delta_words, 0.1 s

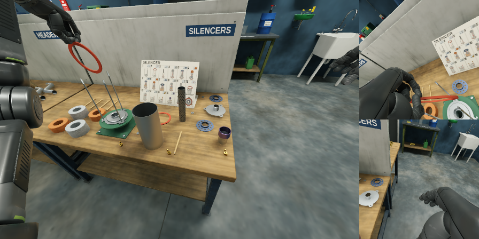R 420 132 330, -35 91 23, 55 0 84, 96, tips 15 -12 123, 21 106 124, 4 106 125, -13 107 122, -28 104 102. L -376 70 512, -1 99 10, 8 10 -99, 0, tips 18 -45 98, 20 -54 110, 6 -45 63, -10 -43 57, -21 -39 54. Base. Head 14 30. Camera 503, -3 64 77, 100 4 0

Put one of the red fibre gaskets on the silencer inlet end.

R right 0 L right 19 away 8 cw 2t501500502i500508493m500500501r500501500l500499500 B500500500
